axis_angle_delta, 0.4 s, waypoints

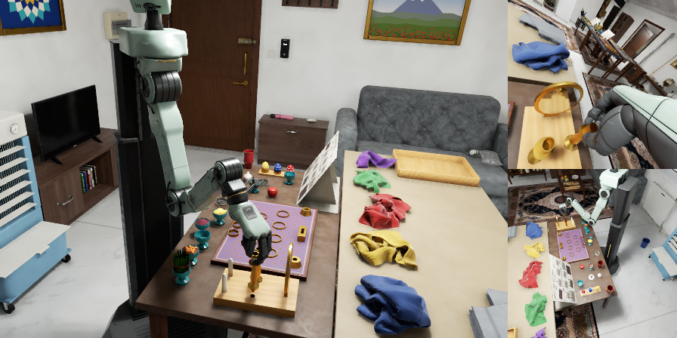R 590 106 956, 0 0 -100, 99 13 0, 13, tips 20 39 148, 31 71 150, 8 72 150, -14 50 70. Base. Camera 1420 -406 1642, -79 47 -39, 49 87 5

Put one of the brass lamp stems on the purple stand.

position: -1.0 5.8 6.5; rotation: 0.00 0.03 1.00 6.8; gripper: 0.0; thumb: 0.2 1.8 -0.6; index: -0.2 -0.9 -0.3; middle: -0.1 -0.8 -0.4; ring: 0.0 0.1 -0.2
base: 0.0 0.0 0.0
